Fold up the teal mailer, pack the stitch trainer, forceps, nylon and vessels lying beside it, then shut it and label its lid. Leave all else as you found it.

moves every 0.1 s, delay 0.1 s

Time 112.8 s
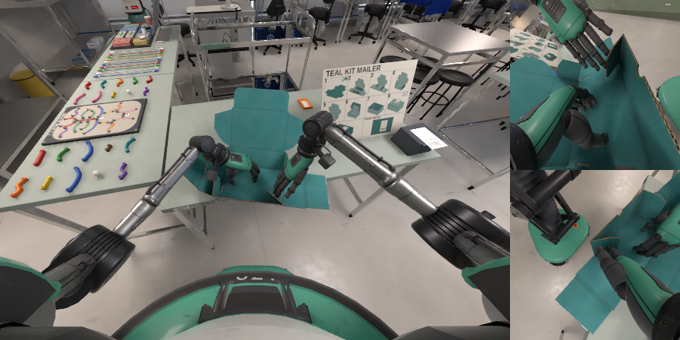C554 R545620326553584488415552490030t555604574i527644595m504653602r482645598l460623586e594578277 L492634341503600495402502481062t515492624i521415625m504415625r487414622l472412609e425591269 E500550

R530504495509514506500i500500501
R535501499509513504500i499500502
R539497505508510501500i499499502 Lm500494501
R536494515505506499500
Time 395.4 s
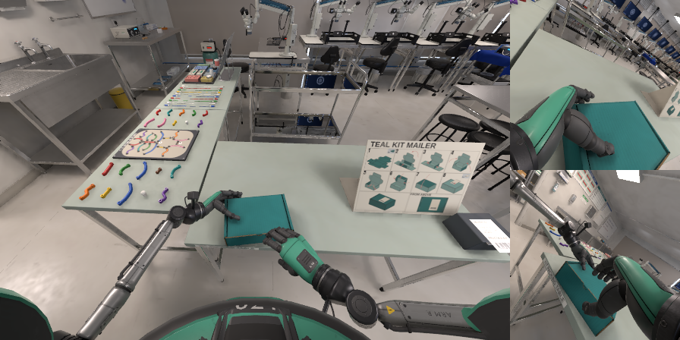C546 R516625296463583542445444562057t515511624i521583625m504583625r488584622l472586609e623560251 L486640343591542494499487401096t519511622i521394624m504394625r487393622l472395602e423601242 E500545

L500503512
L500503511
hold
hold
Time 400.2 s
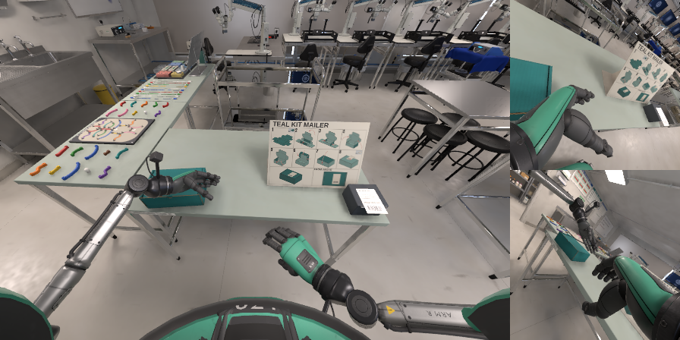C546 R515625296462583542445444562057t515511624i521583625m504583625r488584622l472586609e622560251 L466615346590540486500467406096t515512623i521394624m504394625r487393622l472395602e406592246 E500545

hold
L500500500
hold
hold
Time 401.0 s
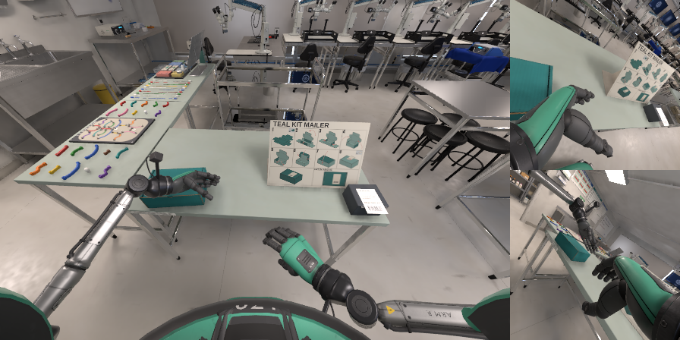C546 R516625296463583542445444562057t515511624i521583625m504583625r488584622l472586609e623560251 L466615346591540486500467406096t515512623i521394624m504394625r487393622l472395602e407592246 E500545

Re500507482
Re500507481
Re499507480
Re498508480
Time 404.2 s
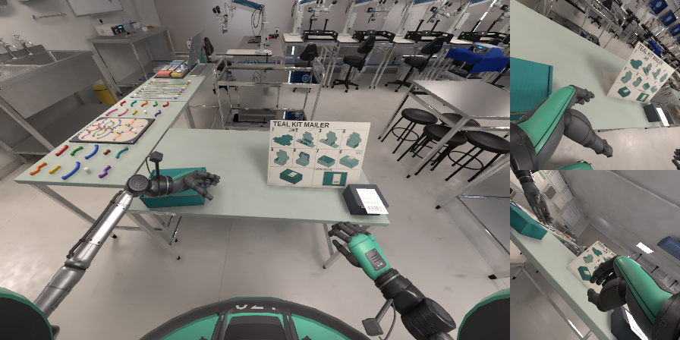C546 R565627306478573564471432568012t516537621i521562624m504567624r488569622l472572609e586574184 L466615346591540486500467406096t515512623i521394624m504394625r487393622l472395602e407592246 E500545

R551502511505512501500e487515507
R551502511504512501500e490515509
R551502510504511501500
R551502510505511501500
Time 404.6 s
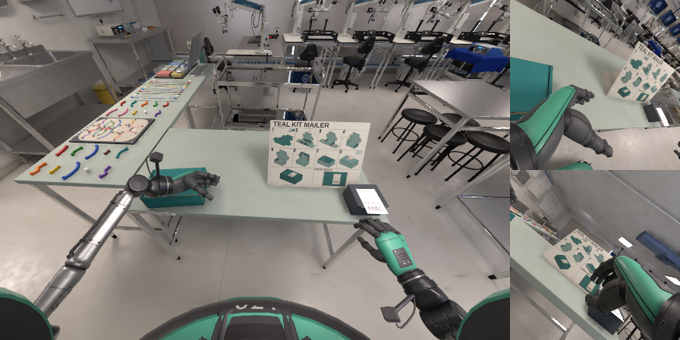C546 R586628311487568572485427567028t515525624i521569625m504569626r488569622l472572609e581580186 L466615346591540486500467406096t515512623i521394624m504394625r487393622l472395602e407592246 E500545

R551503511505512501500
R549505511506512502500
R540514512510509501500
R529524512514506501500
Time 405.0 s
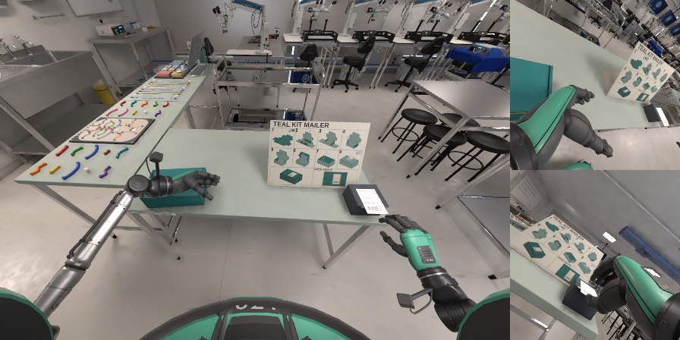C546 R607629315497562578497422562028t515525624i521569625m504569626r488569622l472572609e579587193 L466615346591540486500467406096t515512623i521394624m504394625r487393622l472395602e407592246 E500545

R515528510515504500500
R505525508513502500500
R500515504508501500500
hold
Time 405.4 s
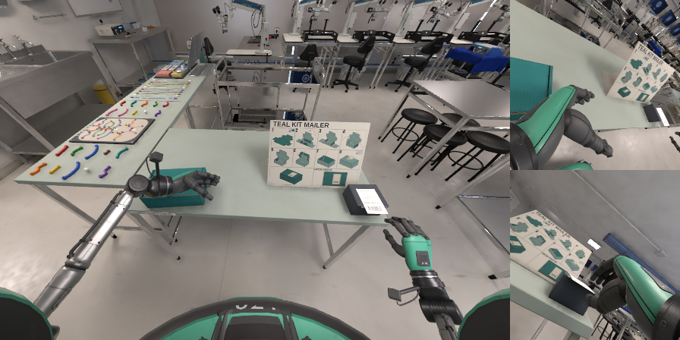C546 R615638320501546589501411546028t515525624i521569625m504569626r488569622l472572609e573598209 L466615346591540486500467406096t515512623i521394624m504394625r487393622l472395602e407592246 E500545

R500500500
hold
R500500501
R500501508
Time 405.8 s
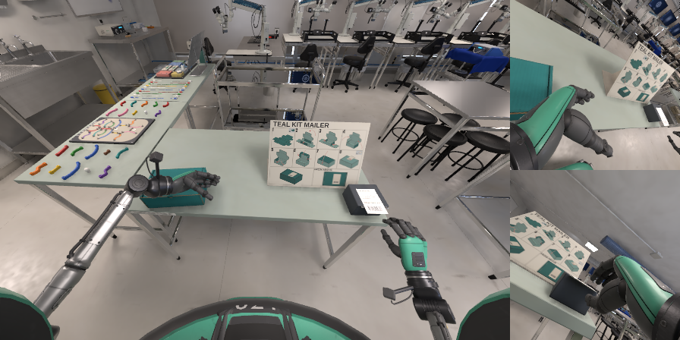C546 R615640320502543590501410543028t515525624i521569625m504569626r488569622l472572609e573599211 L466615346591540486500467406096t515512623i521394624m504394625r487393622l472395602e407592246 E500545

R500501517e509501509
R500500521
R501500519
R501500517
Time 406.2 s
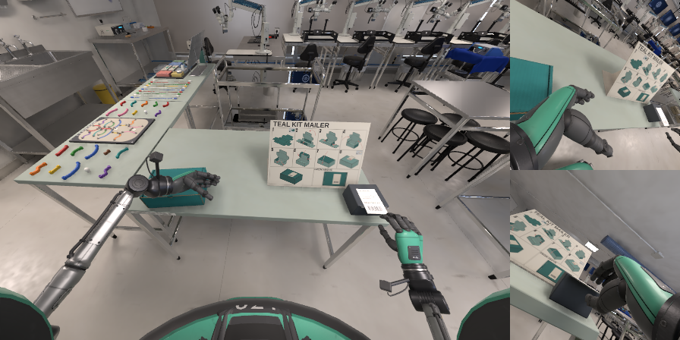C546 R615640326502543590501410543028t515525624i521569625m504569626r488569622l472572609e576599215 L466615346591540486500467406096t515512623i521394624m504394625r487393622l472395602e407592246 E500545

R500500516
R500500514
R500500513
R501500509
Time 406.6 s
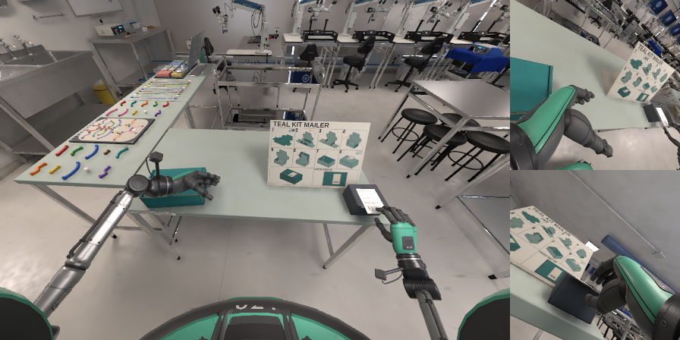C546 R615640333501543590501410543028t515525624i521569625m504569626r488569622l472572609e577600220 L466615346591540486500467406096t515512623i521394624m504394625r487393622l472395602e407592246 E500545

hold
R500499500
hold
Rt500502500i500498500m500497500r500496500l500497500
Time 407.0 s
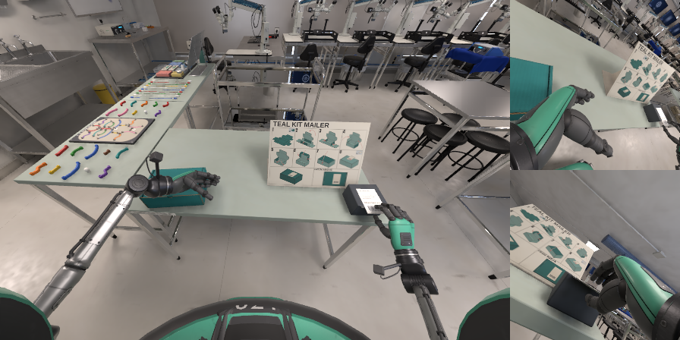C546 R615640335502544590501410544028t515525624i521569625m504569626r488569622l472572609e577600221 L466615346591540486500467406096t515512623i521394624m504394625r487393622l472395602e407592246 E500545

Rt500505500i500496500m500494500r500494500l500495500
Rl500495500
Rt500504500i500496500m500494499r500494500l500494500
Rt500503500i500496500m500494499r500494500l500494500
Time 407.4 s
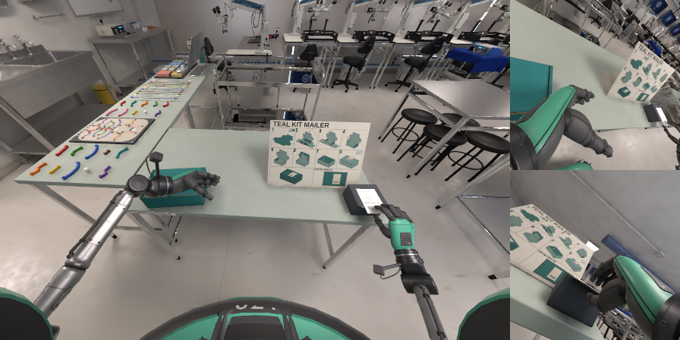C546 R615640335502544590501410544021t515529624i521565625m504564626r488564622l472568610e577600221 L466615346591540486500467406096t515512623i521394624m504394625r487393622l472395602e407592246 E500545

Rt500503500i500496500m500495500r500494500l500494500
Rt500504500i500496500m500496500r500494499l500494500
Rt500504500i500496500m500496500r500494499l500494500
Rt500504500i500496500m500495500r500494500l500494500
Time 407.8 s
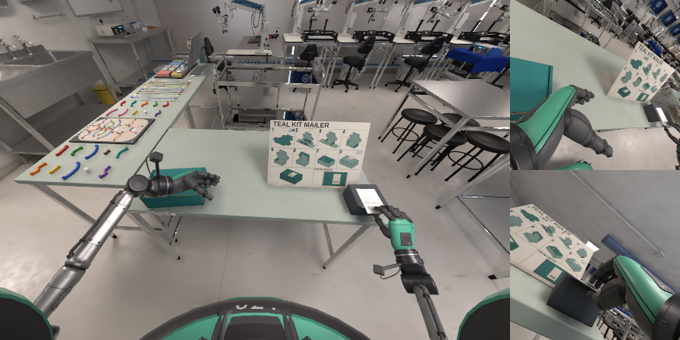C546 R615640335502544590501410544012t515533624i521561625m504558625r488557622l472560610e577600221 L466615346591540486500467406096t515512623i521394624m504394625r487393622l472395602e407592246 E500545

Rt500504500i500495500m500495500l500494500
Rt500504500i500495500m500495500r500498500
Rt500504500i500495500m500500499
Rt500501500i500495500m500501500
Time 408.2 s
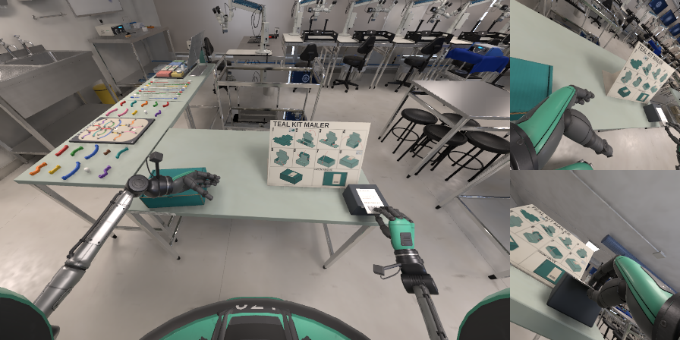C546 R615640335502543590501410543002t515537624i521556625m504553626r488551622l472553610e577600221 L466615346591540486500467406096t515512623i521394624m504394625r487393622l472395602e407592246 E500545

Rt500504498i500499499m500498499l500497500
Rt501511496i499496498m500495499r500498499
Rt502517494i499493497m500494498
Rt502517494i499492497
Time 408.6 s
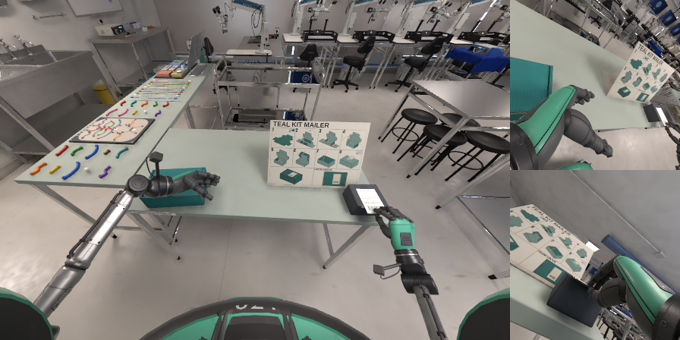C546 R615640335502543590501410543000t515538624i521554625m504553625r488551622l472551610e577600221 L466615346591540486500467406096t515512623i521394624m504394625r487393622l472395602e407592246 E500545

R500500499m501494497r501498499
R500495496m501493497r501497499
R500487491t502514495
R499476486i500492497
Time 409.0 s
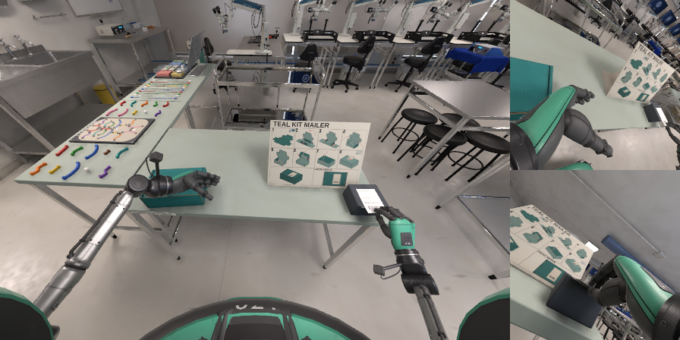C546 R615639334502543590500410543000t515541624i520553625m504553626r488551622l472550610e577600220 L466615346591540486500467406096t515512623i521394624m504394625r487393622l472395602e407592246 E500545

R499464484500500500500t501513495i500491496
R498453486
R499448488
R499450490
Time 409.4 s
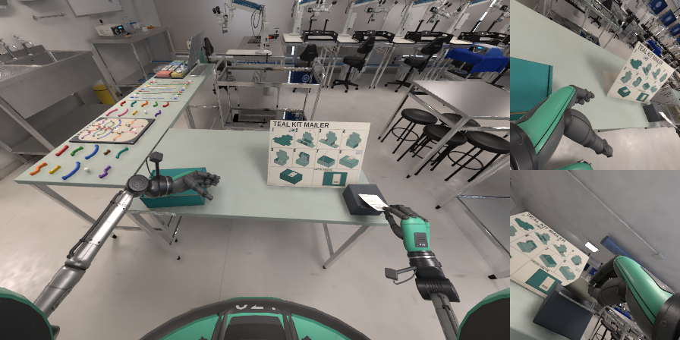C546 R615626329502544590501410544000t516542623i521553625m504552625r488549621l472550610e577596209 L466615346591540486500467406096t515512623i521394624m504394625r487393622l472395602e407592246 E500545

R499458493
R499474496
hold
hold
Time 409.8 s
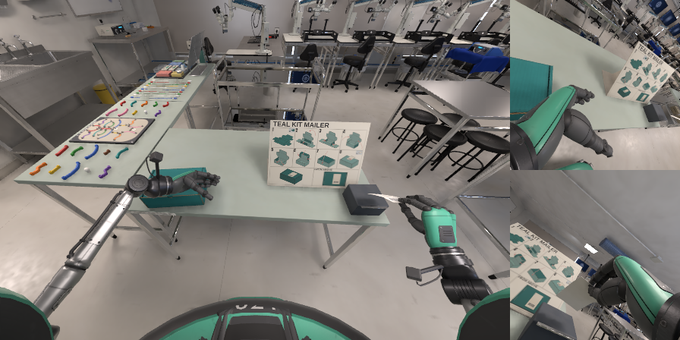C546 R615609325502544590501410544000t516542623i521553625m504552625r488549621l472550610e580591200 L466615346591540486500467406096t515512623i521394624m504394625r487393622l472395602e407592246 E500545

hold
R500500500
hold
B501505500
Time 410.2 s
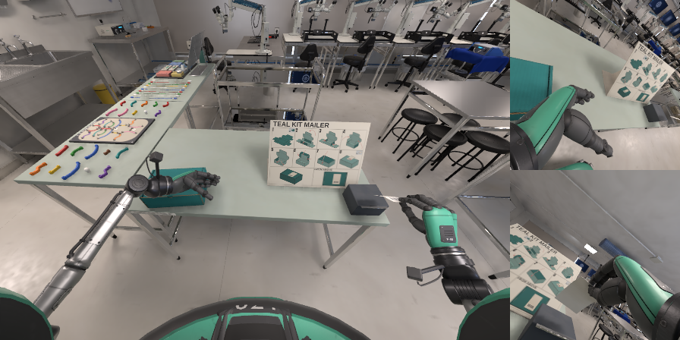C546 R615609325502544590501410544000t516542623i521553625m504552625r488549621l472550610e580591199 L466615346591540486500467406096t515512623i521394624m504394625r487393622l472395602e407592246 E500545

B503513501
B505524502
B507533503
B510542504
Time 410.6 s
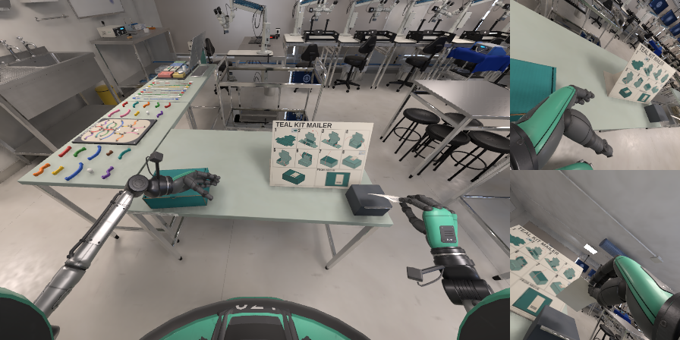C546 R614609325502543590501410543000t516542623i521553625m504552625r488549621l472550610e578591200 L466615346590541486500467405096t515512623i521394624m504394625r487393622l472395602e405592246 E500545

B512549505
Rm500494497 B513556505
B513562505
B514566506
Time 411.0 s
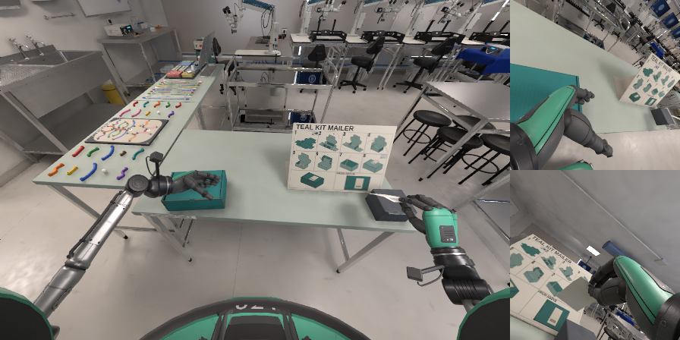C546 R615609325502544590501410544000t516542623i521553625m504552625r488549621l472550610e579591200 L466615346590540486500467406096t515512623i521394624m504394625r487393622l472395602e406592246 E500545

B515568506
B515568506
B515567506
B514564506
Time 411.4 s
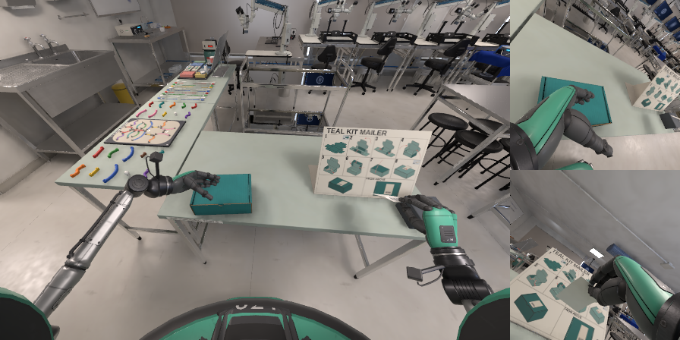C546 R615609325502544590501410544000t516542623i521553625m503551625r488549621l472550610e580591200 L466615346591540486500467406096t515512623i521394624m504394625r487393622l472395602e407592246 E500545

Rt500512495 B514561505
B512555505
B511548505
B509540504
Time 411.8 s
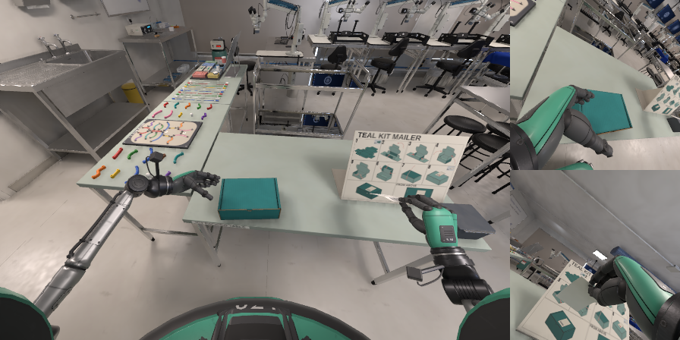C546 R615609325502544590500410544000t515542623i521553625m503551625r488549621l472550610e580591199 L466615346591540486500467406096t515512623i521394624m504394625r487393622l472395602e407592246 E500545

B507532503
R503501499500499500500 B505522502
B503511501
Rt500512496m501493497
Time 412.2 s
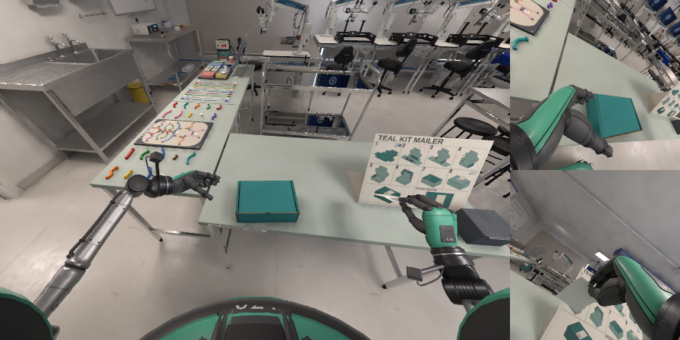C547 R615608325502544590500410544000t515542623i521553625m503551625r488549621l472550610e581591199 L466615346591540486499467406096t515512623i521394624m504394625r487393622l472395602e408592246 E500545

hold
hold
hold
hold
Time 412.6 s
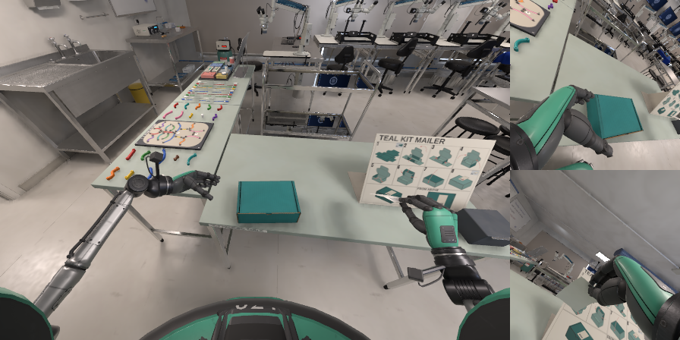C546 R615609325501544590500410544000t515541624i521553625m503551625r488549621l472550610e580591200 L466615346590540486500467406096t515512623i521394624m504394625r487393622l472395602e406592246 E500545

Lt501500500
Lt521487503i501493497m500496500r500499499
Lt551458495i503480489m500482496r499491497l499498499
Lt559428477i505472482m501472492r498480491l495494496
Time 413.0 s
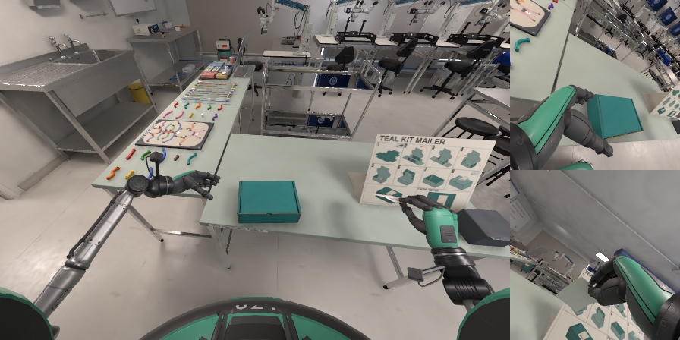C546 R615609325501544590500410544000t515541624i521553625m503551625r488549621l472550610e581591199 L466615346591540486500467406096t519510624i521393624m504393625r487393622l472395602e407592246 E500545

Lt535411458i505469475m501465484r497473486l491488490
Lt497422456m501470481r496473481l490487488
Lt481452471i502488488m500484488l492488487
Lt481479488i501495494m500491491r498490490
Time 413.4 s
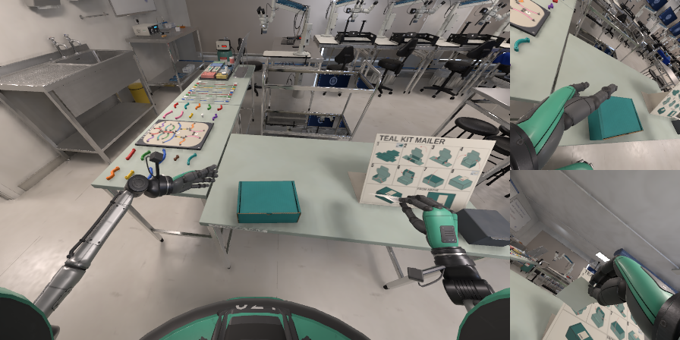C546 R615609325501544590500410544000t515541624i521553625m503551625r488549621l472550610e580591200 L466615346591540486500467406046t577419588i526363604m504355611r484366608l465386595e407592246 E500545

Lt490493497m500497496
Lt494497499
Rm501493495e511493496 Lr500499499
Re521487494 Lt498499500l500497496
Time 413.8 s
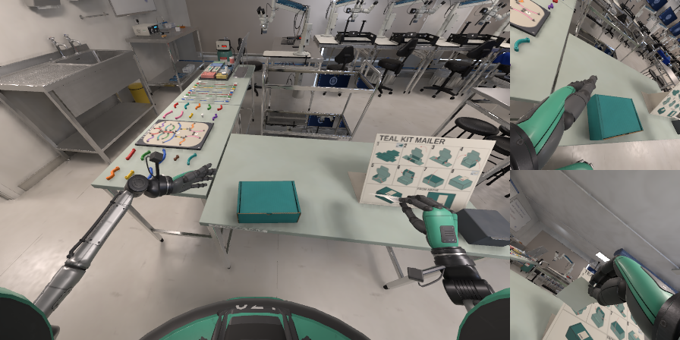C546 R615609325501544590500410544000t515541624i521553625m503551625r488549621l472550610e580591200 L466615346591540486500467406029t557398576i526360602m504347602r482356598l460380589e407592246 E500545

Re525483494 Lt500499500
R500499500e524483496 Lt500499499
Re524483497
R499500501e524483499 Lt501500499
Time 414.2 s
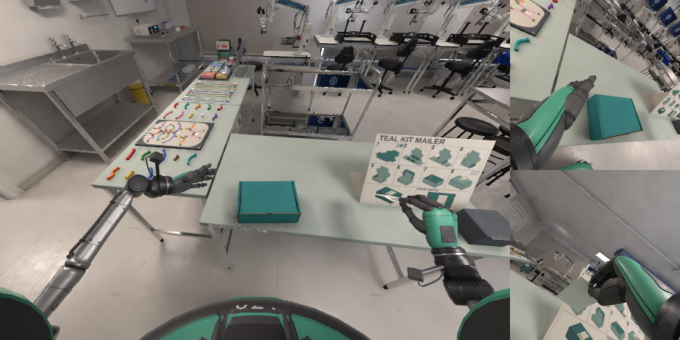C546 R615609325501544590500410544000t515541624i521553625m503551625r488549621l472550610e589585197 L466615346591540486500467406028t556397575i526360602m504347602r482355598l461380589e407592246 E500545

Re524482500 Lt501500499
Re525481502 Lt499500500
Re525479504 Lt499500500
Re526478506
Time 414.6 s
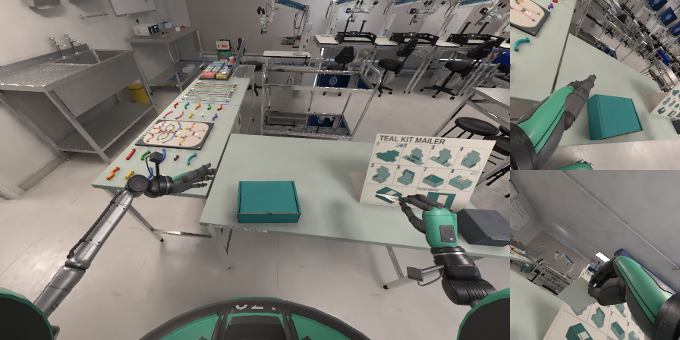C546 R615609325501544590500410544000t515541624i521553625m503551624r488549621l472550610e599577197 L466615346591540486500467406028t556396574i526360602m504347602r482355598l461380588e407592246 E500545

Re526476509
Re527476512
R499499501e527473515
Re527473519
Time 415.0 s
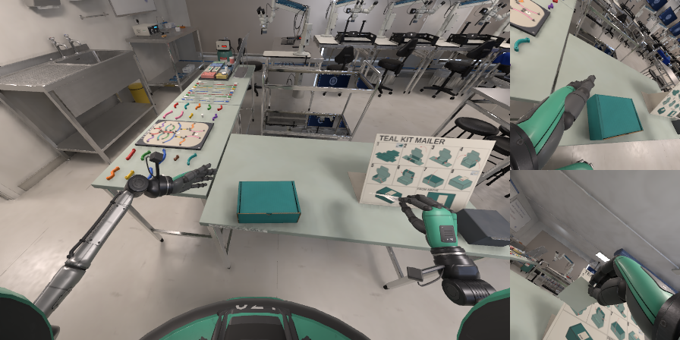C546 R615609325502544590500410544000t515541624i521553625m503551624r488549621l472550610e610567200 L466615346591540486500467406028t555396574i526360602m504347602r482355598l461380588e407592246 E500545

Re526471523
R496501501500500501500e519479519 L500501501502502501500
R487500503e505496508 L501503502506507503500
R477500505 L502505503509511505500
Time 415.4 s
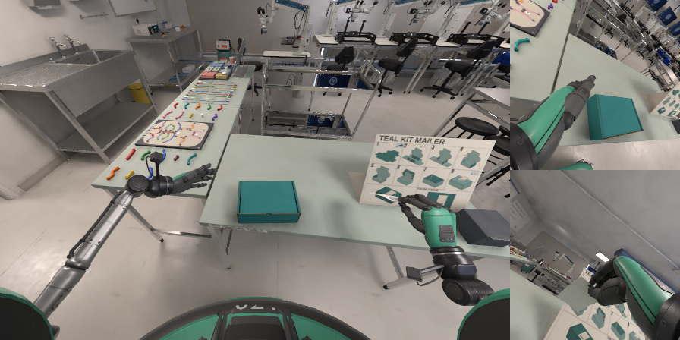C546 R614609325501544590500410544000t515541624i521553625m503551624r488549621l472550610e620556208 L466615346590541485499468405028t555396574i526360602m504347602r482355598l461379588e407592246 E500545

R470498507 L502505504511513506500
R466500507 L502506503512513507500
R465500507 L502506503512513507500
R466500507500499500500 L503506503512513507500
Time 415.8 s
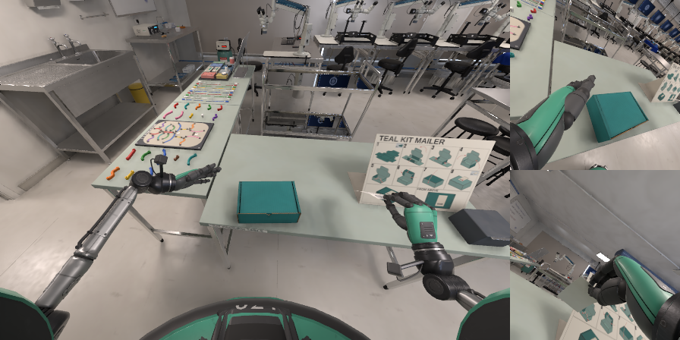C546 R603609328501544590500410544000t515541624i521553625m503551624r488549621l472550610e617562207 L467618347583550477484482403028t555396574i526360602m504347602r482355598l461379588e408592251 E500545

R466500507e491517502 L503506503511514506500
R466500507e491517503 L503505504511513506500i500497496
R465500507 L503506503511513507500
R466500507 L502506503512513507500
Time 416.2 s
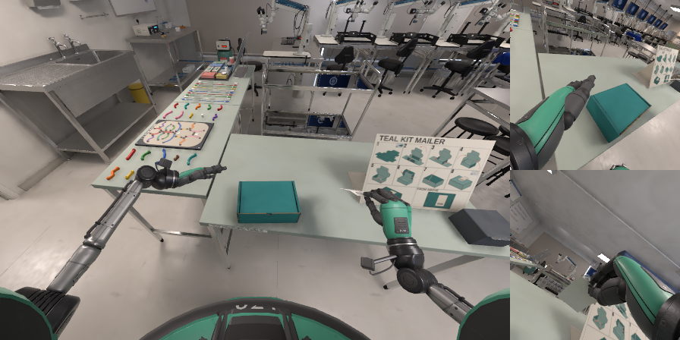C546 R589609331501544590500410544000t515541624i521553625m503551624r488549621l472550610e613570208 L467621348573562471467495406028t555396574i526360602m504347602r482355598l461379588e410591257 E500545

R466500506 L502506503512514506500
R466500506500499500500t499512495 L502505503512513506500
R465500507 L503506503512513507500
R465500507 L503506502512513507500
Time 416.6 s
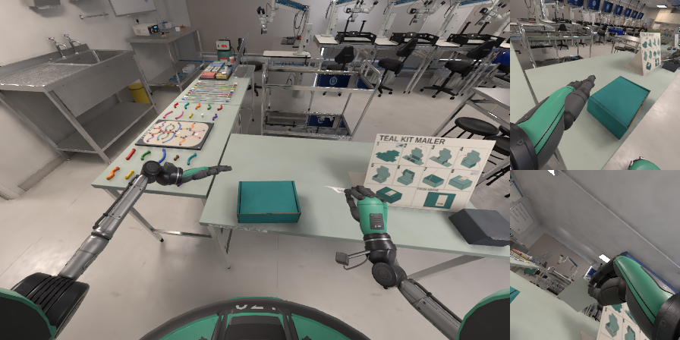C546 R574609334501544590500410544000t515541624i521553625m503551624r488549621l472550610e606579208 L468624349561573470449507414028t555396574i526360601m504347602r482355598l461379588e411590262 E500545

R466500507 L503506503511513507500
R466500507 L503506502511513506500
R466500507e480517508 L502506502512513506500
R466500507e480516509 L502506502512514507500
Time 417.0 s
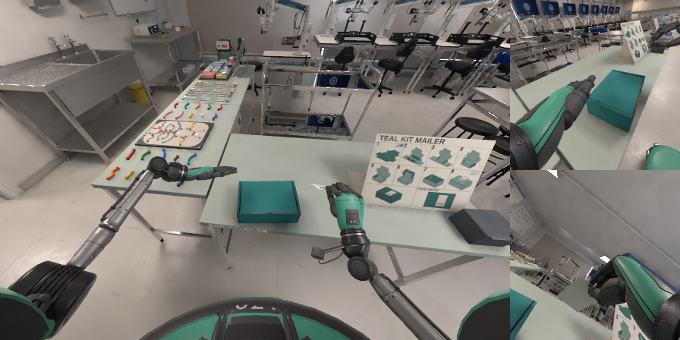C546 R560609337500543590499410543000t515541623i521553625m503550624r488549621l472550610e596588209 L469627350548583473433515427028t555396574i526360601m504347602r482355598l461379588e413589266 E500545

R466500507500499500500e478516508 L503506502512514507500
R466501507 L503506502511513507500
R466500507 L503506502511513506500
R466500507 L503506502512513506500
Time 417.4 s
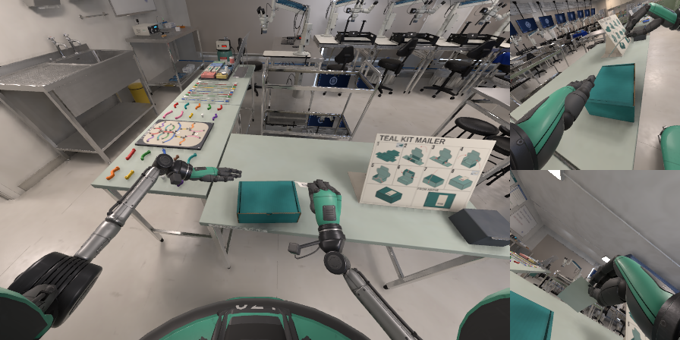C546 R545609340500543590499410543000t515541623i521553625m503550624r488549621l472550610e586594213 L469630351535591479419519445028t555396574i526360601m504347602r482355598l461379588e414588269 E500545

R466500507500499501500 L503507501512513506500
R466500507 L502506501512513507500
R466501507 L502507501511514507500
R468500507e480507513 L502506502511513506500
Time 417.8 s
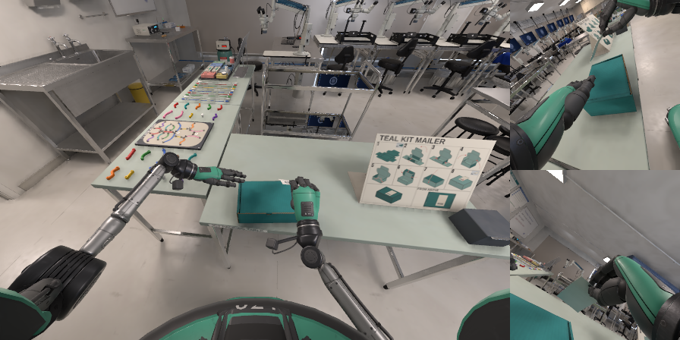C546 R531609343498543590499410543000t515541623i521553625m503550624r488549621l472550610e575600216 L470633352524597490408519464028t555396574i526360601m504347602r482355598l461379587e415587271 E500545

R473500506e487505513 L502506501511512506500
R481500504 L502505501509510505500
R490500502
hold
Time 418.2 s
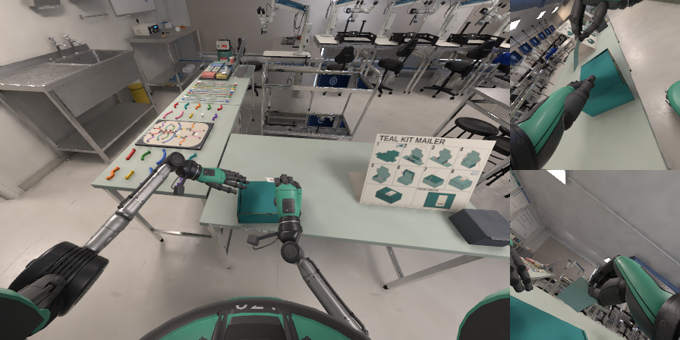C546 R520609346498543590499410543000t515541623i521553625m503550624r488549621l472550610e568602221 L470636353514599501402514483028t555396574i526360601m504347602r482355598l461378587e416587273 E500545

hold
hold
R501512499500499496500
R501524499500499492500 Ll500500499
